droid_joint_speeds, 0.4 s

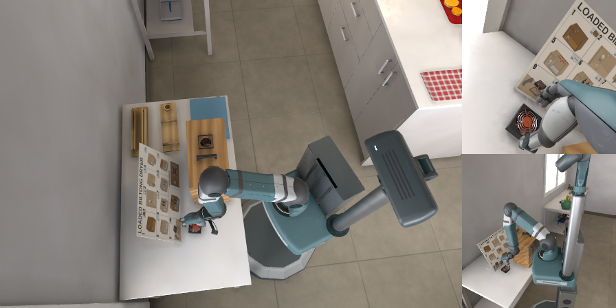R joints 22 53 134 -44 8, 444 -138 833, 4 7 -100, 88 -48 1, 73, tips 15 2 124, 21 91 125, 4 91 126. Torso joints 736. Base. Camera 446 222 2426, -18 -35 -92, -90 44 1

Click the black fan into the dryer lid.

[-0.01, 0.22, -0.13, -0.09, 0.01, 0.23, 0.000, 0.000, 0.000, 0.000, 0.000, 0.000, 0.000, 0.000, 0.000, 0.000, 0.000, 0.000, 0.000]
